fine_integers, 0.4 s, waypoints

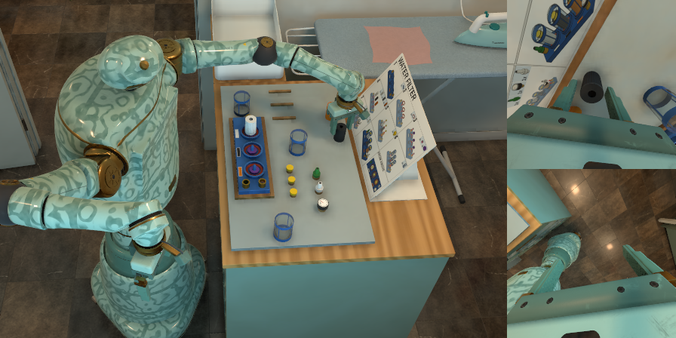R 306 -456 1232, 1 0 -100, 0 -100 0, 110. L 611 405 945, 0 1 -100, -76 -65 -1, 53. Base. Camera 673 -1069 2427, -15 62 -77, 96 27 3
30619,-45579,123204,31383,-13,79,11000,61058,40510,94520,-28446,13193,0,5276,0,0,0

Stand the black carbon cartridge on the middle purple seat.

30603,-45604,123205,31380,-10,93,11000,61060,40490,94535,-28448,13302,162,3276,4,-11,-1
